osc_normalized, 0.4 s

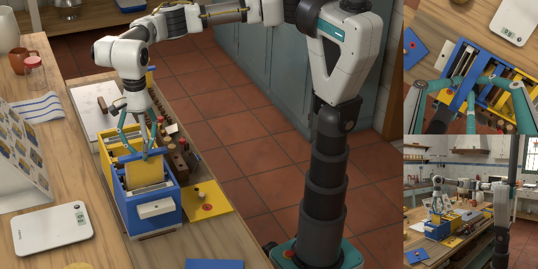R 613 -84 244, 1 7 -100, -16 -98 -7, 25, tips 0 -22 201, 15 8 199, -15 9 199. Base. Camera 1084 1137 1212, -39 -72 -57, -87 48 -2

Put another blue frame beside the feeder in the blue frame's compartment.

[-0.001, -0.004, -0.373, 0.011, 0.001, 0.001, 0.88, 0.000, 0.000, 0.000, 0.000, 0.000, 0.000, 0.000, 0.000, 0.000, 0.000, 0.000, 0.000]
